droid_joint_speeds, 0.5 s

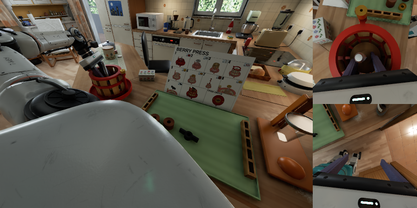R joints -12 130 47 106 137 -102 43, 330 -280 347, 0 0 -100, 0 -100 0, 128. L joints 67 120 -82 68 -51 84 -94, 176 704 110, 32 -25 -91, -63 -78 -1, 47. Torso joints 398. Base. Head 58 44. Camera 114 70 471, 38 61 -70, 85 -53 0

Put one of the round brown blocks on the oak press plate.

[0.00, 0.00, 0.00, 0.00, 0.00, 0.00, 0.00, 0.00, -0.01, 0.00, 0.02, -0.01, 0.00, 0.01, 0.00, 0.51, 0.000, 0.000, 0.000, 0.000, 0.00, 0.00]
